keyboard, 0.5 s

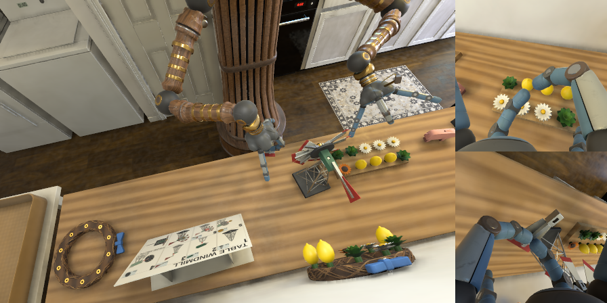R 114 815 426, 37 93 -2, 91 -37 -18, 2, tips 0 -11 163, 140 0 160, 0 10 162, -131 0 169. L 593 745 488, 39 38 -83, -52 -65 -55, 13, tips 0 16 163, 146 0 158, 0 -16 163, -146 0 158. Base. Camera 1754, -8 88 46, 100 9 0

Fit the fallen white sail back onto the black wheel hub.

R> d32 r43 w11 i7 e14 l13 x2
